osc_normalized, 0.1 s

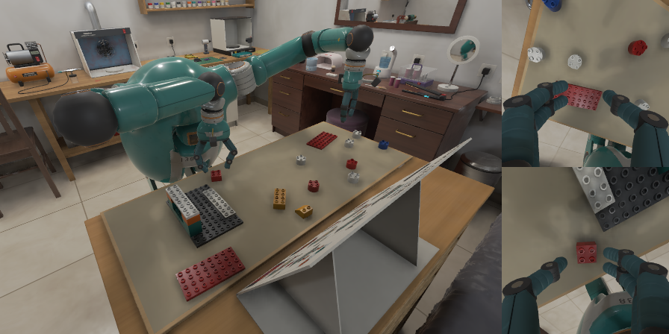R 308 -24 909, -1 -3 -100, -48 -88 3, 48, tips 0 -33 146, 12 32 147, -12 32 147. L 428 429 986, 2 -2 -100, 39 -92 2, 46, tips 0 32 145, 12 -31 146, -12 -31 146. Base. Camera 886 -332 1334, -66 50 -56, 62 79 -2

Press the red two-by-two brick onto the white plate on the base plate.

[0.000, 0.000, 0.000, 0.000, 0.000, 0.000, 0.24, 0.000, 0.000, 0.000, 0.000, 0.000, 0.000, 0.000, 0.000, 0.000, -0.004, 0.161, -0.076, 0.014, 0.012, -0.023, 0.26, 0.000, 0.000, 0.000, 0.000, 0.000, 0.000, 0.000, 0.000, 0.000, 0.000, 0.000, 0.000]
